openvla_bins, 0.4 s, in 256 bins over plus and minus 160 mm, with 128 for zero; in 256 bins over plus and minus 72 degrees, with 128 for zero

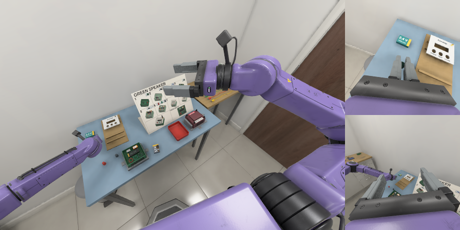R 3 -109 346, -93 -8 35, 27 -80 53, 94. L -495 158 708, -55 3 84, 70 -53 48, 12. Base. Head -19 48. Camera 696, 0 -67 -74

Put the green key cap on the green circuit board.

128 128 128 128 128 128 255 192 137 102 128 132 132 2 128 128 128 128 128
